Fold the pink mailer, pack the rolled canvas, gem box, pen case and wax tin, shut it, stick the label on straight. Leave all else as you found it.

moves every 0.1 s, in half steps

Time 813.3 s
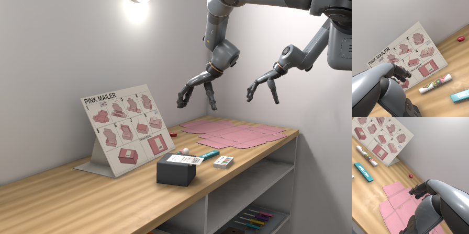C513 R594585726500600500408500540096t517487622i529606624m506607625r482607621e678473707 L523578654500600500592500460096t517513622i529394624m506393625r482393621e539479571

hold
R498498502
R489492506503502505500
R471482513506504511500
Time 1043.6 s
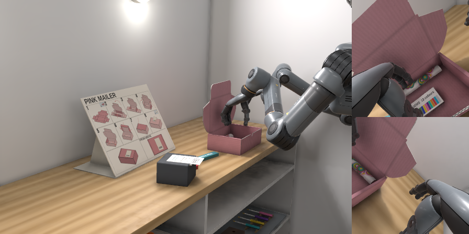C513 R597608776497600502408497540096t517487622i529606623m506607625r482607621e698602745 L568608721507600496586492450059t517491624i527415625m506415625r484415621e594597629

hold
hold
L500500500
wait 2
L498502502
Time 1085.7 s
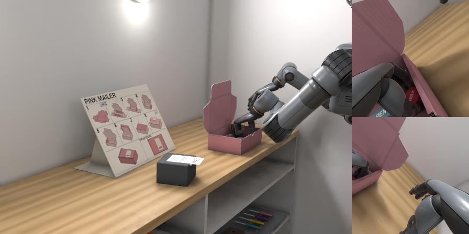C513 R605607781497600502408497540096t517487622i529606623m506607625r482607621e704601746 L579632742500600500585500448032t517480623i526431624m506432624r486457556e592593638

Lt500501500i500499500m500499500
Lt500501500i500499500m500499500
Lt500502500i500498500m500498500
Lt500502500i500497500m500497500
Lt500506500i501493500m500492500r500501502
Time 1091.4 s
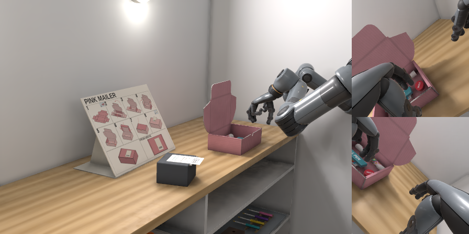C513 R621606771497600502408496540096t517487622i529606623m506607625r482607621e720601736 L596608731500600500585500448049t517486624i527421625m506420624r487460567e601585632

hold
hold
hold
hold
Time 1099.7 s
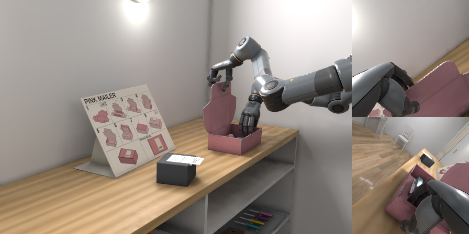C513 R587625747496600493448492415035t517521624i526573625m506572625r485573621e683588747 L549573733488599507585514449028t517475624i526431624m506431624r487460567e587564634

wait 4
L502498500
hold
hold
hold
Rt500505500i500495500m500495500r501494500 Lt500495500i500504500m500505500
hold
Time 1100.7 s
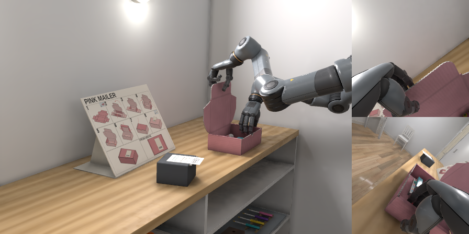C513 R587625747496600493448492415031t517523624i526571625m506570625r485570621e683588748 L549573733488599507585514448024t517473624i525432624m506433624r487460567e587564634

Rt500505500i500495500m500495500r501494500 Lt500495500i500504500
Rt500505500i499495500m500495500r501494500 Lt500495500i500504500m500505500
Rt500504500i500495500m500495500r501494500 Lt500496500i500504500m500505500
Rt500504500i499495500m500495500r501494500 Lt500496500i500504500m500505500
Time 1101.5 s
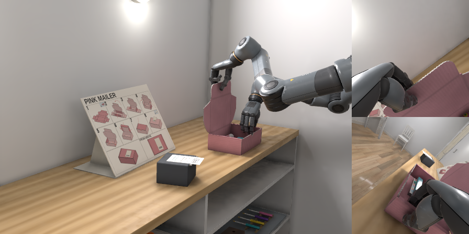C513 R587625747496600493448492415009t517533624i524558625m506558625r487557622e683588748 L549573733488599507585514448003t517463624i525442625m506445625r487460567e587564634

Rt500500499i499494500m500494500r500501499 Li500505500m500504500
R500502500t500503499i500498499m500499499r500498499 Lt500500499i500505500m500500499
Rt501511496i500495497m500498498 Lt500497499i500502500m500502499
Rt502520494i499491496m500497497r500498499 Lt501489496i500503498m500505497r500500499
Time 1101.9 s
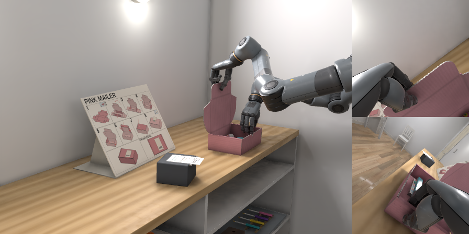C513 R587625747496600493448492415006t517534623i524555624m506556624r487556621e683588747 L549573733488599507585514448001t517463624i524446625m506446625r487460567e587564634

Rt503524491i499488495m500494497r500497499 Lt502481493i500506497m500509496r500500497
Lt503476490i499509495m500512494
Lt503478491r500500497
Rt503521492r500496498 Li499509496r500500497
Lr500500497
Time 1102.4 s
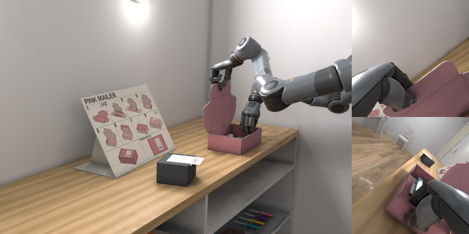C513 R587625747496600493448492415004t517535623i524555625m506556624r487556621e683588748 L549573733488599507585513448000t517460623i524446624m506446625r487460562e587564634

Lr500500497
hold
Lr500500497
R500502500
R500506500
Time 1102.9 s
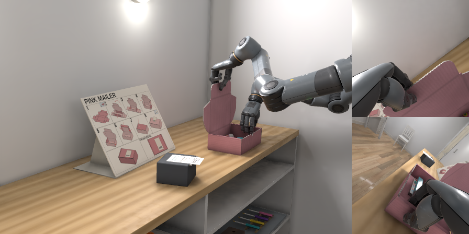C513 R587625747496600493448492415004t517535623i524555625m506556624r487556621e683588748 L549573733488599507585514448000t517460623i524446624m506446625r487460558e587564634

R500508500 Lr500499498
hold
hold
L507500493513500519500r500498499
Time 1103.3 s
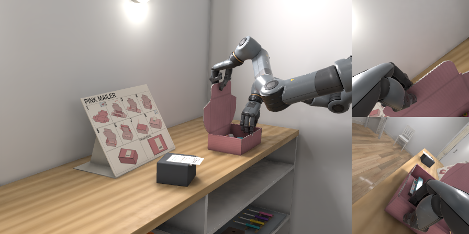C513 R587625747495600493448491415004t517535623i524555625m506556624r487557621e683588747 L549573733487599508584516449000t517460623i524446624m506446625r487459557e587564634

L518504489524500539500
R500508500 L521508485526498545500
L518510489526500545500
L516510493528500546500
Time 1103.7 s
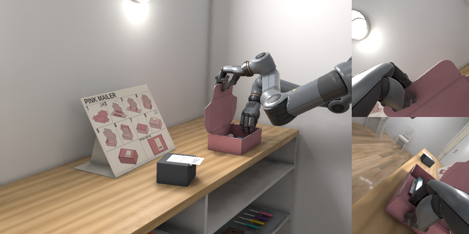C513 R587625747495600493448492415004t517535623i524555625m506556624r487557621e683588747 L552573731455585527573552456000t517460623i524445624m506446625r486457556e588574622

L513512494528500546500e510532453
L509514494526500545500e509526459
L507516493526500545500e512524468
L507518493528500546500e513520474
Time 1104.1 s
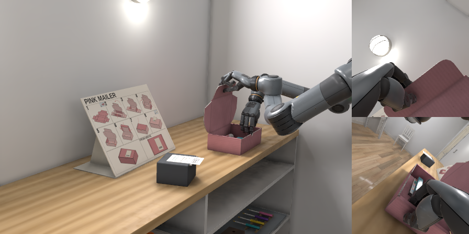C513 R587625747495600493448492415004t517535623i524555625m506556624r487556621e683588747 L554574730433562540553578468000t516460623i524444624m506445625r486457556e591580614

L507520495528500546500e509514483
L509524494525500543500
L510528492522500536500
L507534495517500528500t504480492i499512495m500514492
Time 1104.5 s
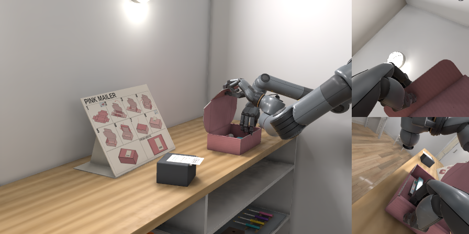C513 R587625747495600493448492415004t517535623i524555625m506556624r487556620e683588747 L557577729419531549526595484000t517459623i524444624m506445626r486457556e593583612

L500540498511500518500
L493544503506500513500
L487546506504500509500t503483493i499513495m500516492
L482544509505500507500
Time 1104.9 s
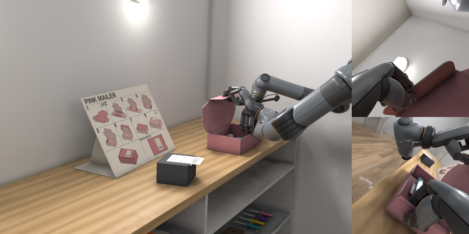C513 R587625747495600493448492415004t517535623i524555625m506556624r487556620e683588747 L557584729416516551514599492000t517459623i524445624m506445625r486457556e594584614

L480538511503500505500
L484528507t504480492i499510496m500514493
L489520504498498498500
hold
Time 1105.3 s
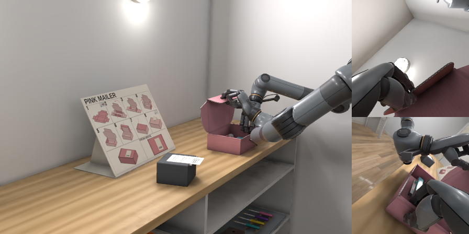C513 R587625747495600493448492415004t517535623i524555625m506556624r487556620e683588747 L556586730415512552510599494000t517459623i524445624m506444625r486457556e595585617

hold
L494516501t500499499i500501500m500501500
Lt498511501i500501500
Lt497517502i500501500m500501500
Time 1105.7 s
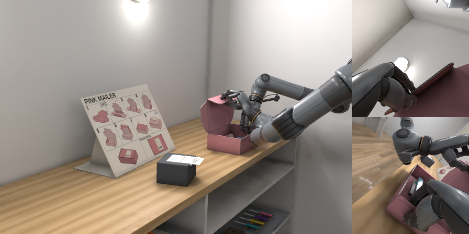C513 R587625747495600493448492415004t517535623i524555625m506556624r487556620e683588747 L556587730415513552511599493005t516464624i524443625m506442626r486457556e595585616

Lt497518502
Lt497518501
Lt497515500
Lt498513499i500502499m500502499
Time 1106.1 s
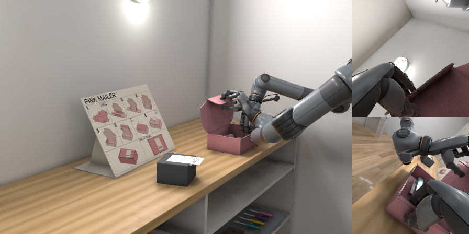C513 R587625747495600493448492415004t517535623i524555625m506556624r487556620e683588747 L556587730415513552511599493026t512485625i524442625m506442626r486457556e595585616

Lt498510498
Lt499505499
Li500501499m500502499
Lt500499500i500501500m500501500
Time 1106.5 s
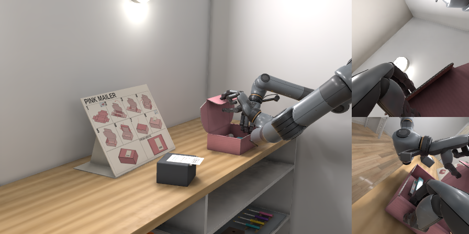C513 R587625747495600493448492415004t517535623i524555625m506556624r487556620e683588747 L556587730415513552511599493034t511492624i524442625m506442626r486457556e595585616

hold
L496508499498500498500
L506514491495500493500m500502499
L515520482492498486500
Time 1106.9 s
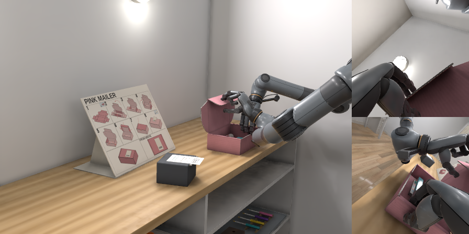C513 R587625747495600493448492415004t517535623i524555625m506556624r487556620e683588747 L557588728416517552514599491035t511491624i525440626m506439627r486457556e595585615

L506522489494498489500i500502499
L492526499
L485526503i500501500
L483526505
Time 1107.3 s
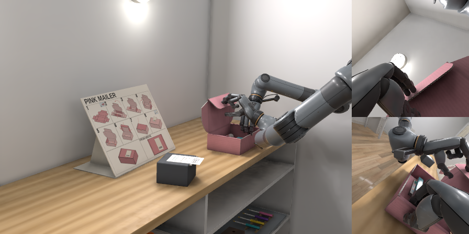C513 R587625747495600493448492415004t517535623i524555625m506556624r487556620e683588747 L557592728416520551517598490035t511491624i525441625m506437628r486457556e596587614

L481522507i500499500
L480520509i500500499m500501500
L480518509i500500499
L482516509i500500501
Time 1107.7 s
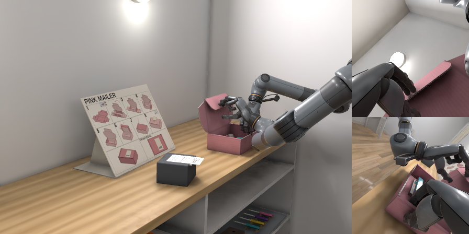C513 R587625747495600493448492415004t517535623i524555625m506556624r487556620e683588747 L555595729416520551517598489037t511491624i525441625m506434629r486457556e597587616

L487512506i500500501m500502499
L494508501
L510508492m500502500e497498491
Rt504521493i499488495 L526508482m500501500
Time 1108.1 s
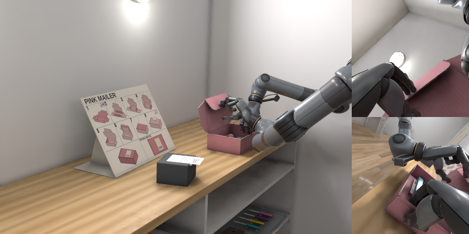C513 R587625747495600493448492415004t517535623i524555625m506556624r487556620e683588747 L556596729417520551517598489037t511491624i525440626m506434629r486457556e597587616

L535508476
L537508474
L538504472497498495500
L540500469495498493500m500501500
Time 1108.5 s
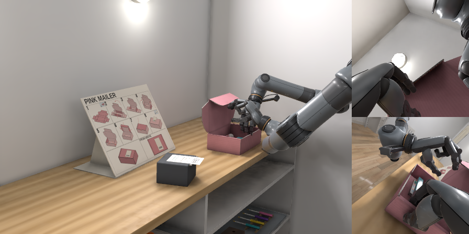C513 R587625747495600493448492415004t517535623i524555625m506556624r487556620e683588747 L564597723417522551519598488037t511491624i525441626m506434629r486457556e598589610

L543496467495500493500t500501499
L540496469495500493500
L524498482t500502499
L507500495
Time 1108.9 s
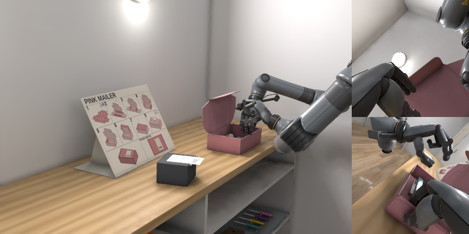C513 R587625747495600493448492415004t517535624i524555625m506556624r487556620e683588747 L572596717418528550523596485038t511492623i525441626m506434629r486457556e600591603

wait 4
L498502502
hold
hold
hold
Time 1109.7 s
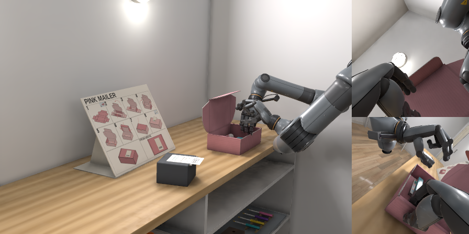C513 R587625747495600493448492415004t517535624i524555625m506556624r487556620e683588747 L572596717418527550523596486039t511493623i525441626m506434629r486457556e600591603

R498506502t502511497i500494498m500497499r500498499 L488500488514494480500t506483501i501490499m500496496r500503510e505506495
R496504501t501500500i500499500m500499500r500499500 L476498475527490460500
R498502502t500499500i500501500m500501500r500501500 L473496471533488453500m500497496
R498502502t500499500i500502500m500502500r500502500 L471496468532486455500r500500503
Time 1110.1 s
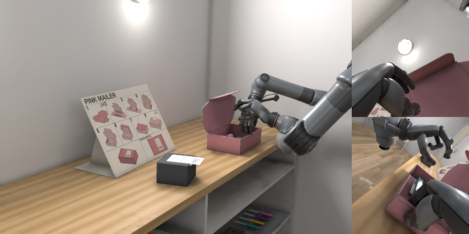C513 R587625747496600493448492415006t518534624i524556625m506556625r487557621e682588747 L569596714421536550541591499031t516479624i525433625m506431625r487460565e603594601

R500494502t500499500i500502500m500503500r500503500 L473496469532486455500
R500482500t500498500i500503500m500503500r500503500 L473496469532486455500t500499500r500500501e523516488
R502466500t500492500i501509500m500508500r499508500 L473496467532486455500e523514488
R504458501498502500500t500491500i501510500m500510500r499510500 L473496467532486455500e524514488
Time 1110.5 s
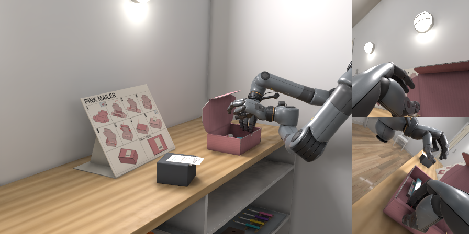C513 R587621747496600493448492415014t517530624i525561625m506561625r486561621e683587748 L562596706433550554571564528028t517476624i526431625m506431624r487460567e608597598

R503460505494514499500t499494500m500508500 L473496467532486455500e526516490
R503470509488528498500 L473496467532486457500e526516490
R501476514484542497500 L470498466532488457500e524514490
R502476521482550497500 L464498463532488457500e521510487
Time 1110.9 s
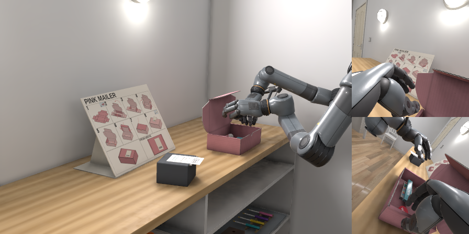C513 R587614749495599486432486428028t517524624i525568625m506569625r485569621e686588749 L556595699446557562584528547028t517476624i526431625m506431624r487460567e614600596

R504480525480552496500 L458498462527496460500
R504482525480552496500 L453500465524508468500
R504486525480552496500 L443504467517530483500
R504488525480552496500 L434504470511548498500
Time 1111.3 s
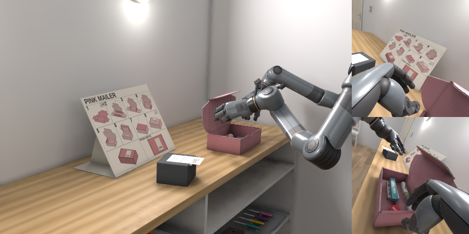C513 R588610754490596474410481462028t516524624i525569625m506569625r485569621e693593746 L547596692465555576591499543028t517476624i526431625m506431624r487460567e615599587

R502488523480552496500 L424504472508556503500e461438410
R502490523480552496500 L414502480508556503500e442420429
R504490523480552496500 L407496508506548503500e422412472
R504490525480552496500 L409492530504538503500
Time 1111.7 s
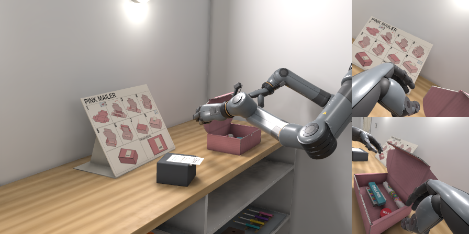C513 R588607759481592465402481503028t516524624i525569625m506569625r485569621e698597742 L530596690497550586600499504028t517476624i526431625m506431624r487460567e603584574

R504492525480552496500 L442494526502522502500
R506490525480552496500 L478496508
R506484525480552496500
R505482527480552496500
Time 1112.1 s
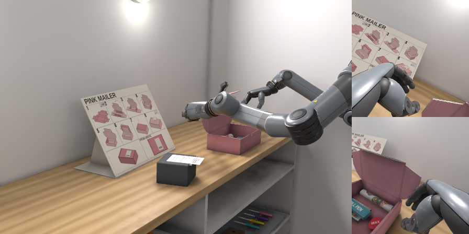C513 R589605765469587461410487543028t516524624i525569625m506569625r485569621e700601736 L523595693505550587600500494028t517476624i526431625m506431624r487460567e596577576

R501486527480552496500
R499488526480552498500
R497490526477546504500
R497488526475536514500
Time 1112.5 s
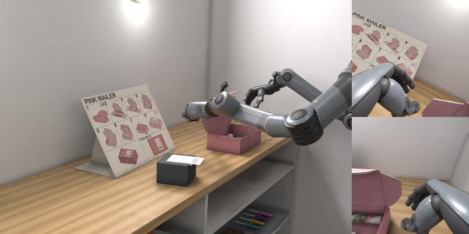C513 R588602770457582462430496571028t516524624i525569625m506569625r485569621e697604730 L523595693505550587600500494028t517476624i526431625m506431624r487460567e596577576

R490486531473526528500
R479484537471520537500e493506481
R458484543473516538500e486496501
R442484540480512533500e468490508
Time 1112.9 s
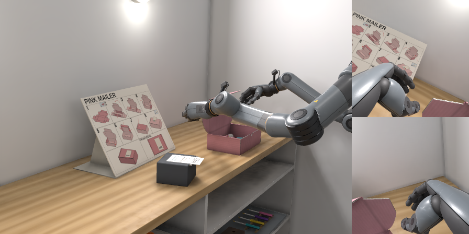C513 R582597778432558456446501584028t516524624i525569625m506569625r485569621e695605727 L523595693505550587600500494028t517476624i526431625m506431624r487460567e596577576

R457488525489508518500
hold
hold
R502500498502500500500
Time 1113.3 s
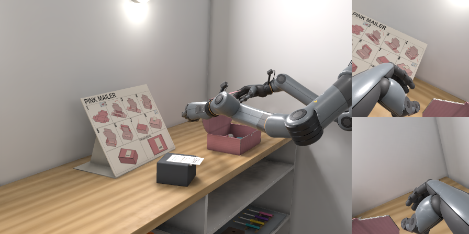C513 R576595781426550455449501586028t516524624i525569625m506569625r485569621e691604728 L523595693505550587600500494028t517476624i526431625m506431624r487460567e596577576

hold
hold
hold
R489498484e503500505 L508500514
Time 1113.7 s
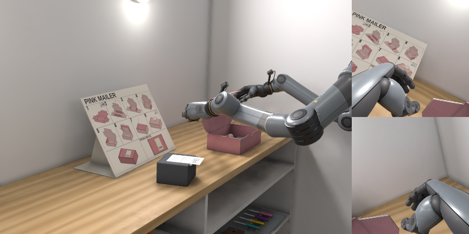C513 R576596782426550456449500586028t516524624i525569625m506569625r485569621e691604728 L523595693505550587600500494028t517476624i526431625m506431624r487460567e596577576

R477498469e505498507 L515500529
R473500461e498500498 L521500540
R471500458e499502496 L525500543
R473500459e502500500 L525500541
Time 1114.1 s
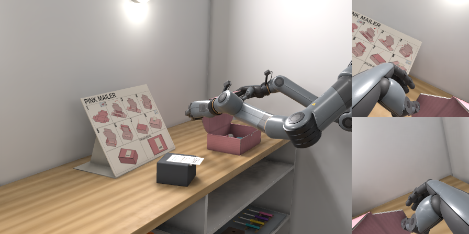C513 R571596774426550456449500586028t516524624i525569625m506569625r485569621e691604728 L527595701505550587600500494028t517476624i526431625m506431624r487460567e597581581

R478498464e498500498 L520500534
R490500478 L513500519
hold
hold
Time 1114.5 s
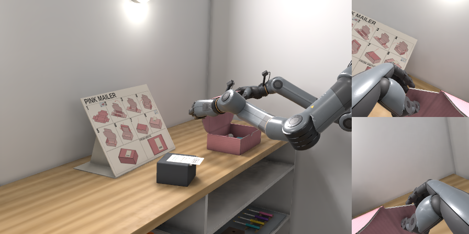C513 R568596769426550456449500586028t516524624i525569625m506569625r485569621e691604727 L530595706505550587600500494028t517476624i526431625m506431624r487460567e597583585

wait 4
L502498498
hold
L500500500
hold
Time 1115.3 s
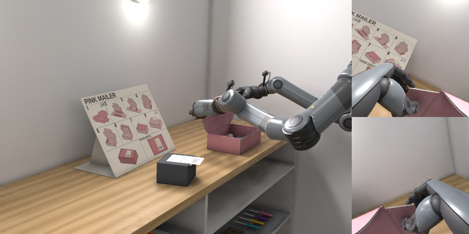C513 R568596769426550456449500586028t516524624i525569625m506569625r485569621e691604727 L530595706505550587600500494028t517476624i526431625m506431624r487460567e597583585

Rt500505500i500496500m500497500r500498500 Lt500497500i500503500m500502500
Rt500508500i499494500m500495500r500496500 L503498505t500494500i500505500m500504500
Ri499494500m500495500r500496500 L505498507m500504500
Rt500506500i499494500m500495500r500496500 Lt500495500i500505500m500504500
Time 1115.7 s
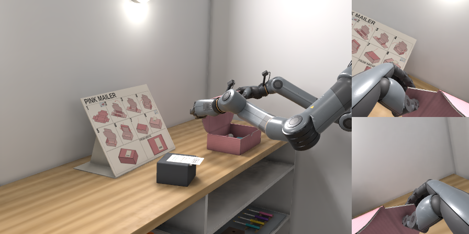C513 R568596769426550456449500586016t516531624i525563625m506564625r486566621e691604727 L531595707505550587600500494019t517470624i525435625m506434624r487460567e597584585

Rt500501500i499494500m500495500r500496500 Lt500495500i500505500m500504500
Ri499493500m500495500r500496500 Lt500495500i500505500m500504500
Rt500499499i499493499m500495500r500496500 Lt500495500i499505500m500504501
Ri499493499m500495500r500496500 Lt500500499i499505500m500504501
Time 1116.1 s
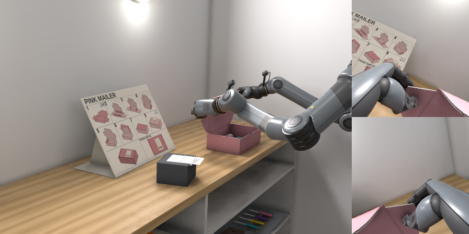C513 R568596769426550456449500586009t516531624i524555625m506558625r486561621e691604727 L531595707505550587600500494009t517466624i525441625m506439625r487460567e597584585

Rm500495500r500496500 Li499506500m500505500
Rm500495500r500495500 L500500500t500502500i499506500m500506500
R500500498500502500500t500501500i500500499m500499500r501494500 L502500500500498500500i500505499m500506499
R505500495500516500500t502513496i500494497m500498498r500498499e509508483 L509500497500482500500m500506499
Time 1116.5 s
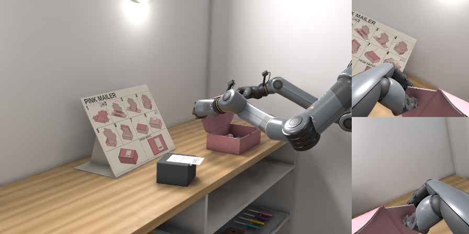C513 R568596769425551457451500587006t516531623i524551624m506554625r487557621e691604727 L531595707503550587600500497005t517468624i524448625m506445625r487460567e597584586

R510500488500534502500t503525491i499488494m500495496r500496498e514516468 L513500494498466500500t500493498i500504498m500503498r500500499
R513498484500542502500t504533486i499484493m500492496r500494498e511518459 L519500495500460500500t502480493i499509496m500508495r500500497
R513496484500542500500t504530487m500493496r500494498e503514460 L521500498500458500500t504469487i499514494m500513492
R511498486500542500500t505529487i499485493m500492496e498508465 L520500502500458500500t505469485i499515493m500514491r500500497
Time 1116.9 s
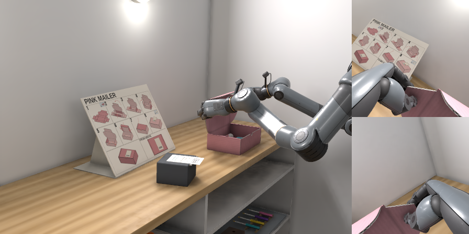C513 R571595766416551481478500598000t516536622i524549623m506553623r487557621e693607720 L534595705478550583597500526000t516464623i524450623m506446624r487460564e606595593

R507498485500542502500i499484492r501493497e495506473 L520500502500458500500t505470486m500515492r500500497
R507498483500542502500m500492496e493502482 L520500504500458500500i499515493r500500497
R507498481500542502500r500494498e489498494 L520500504500458500500r500500497
R506496479500534502500e489496502 L521500506500466500500r500500497
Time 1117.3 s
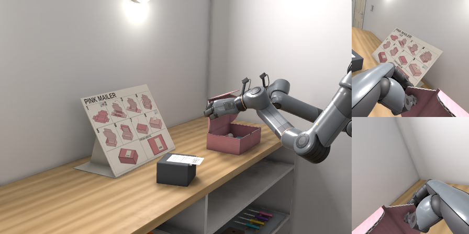C513 R572595763414550507508500600000t516536622i524549623m506552623r487556621e692608716 L537595705454550573584500554000t516464623i524451624m506447624r487460561e612601604

R504498476500526500500e491496506 L523500508500474500500
R503498474500516500500e493498507 L526500511500484500500i499515493r500499497
R501498472498508500500t506530487i499482492m500492497e495498503 L526498513500492500500
R500498480 L519498509500496500500
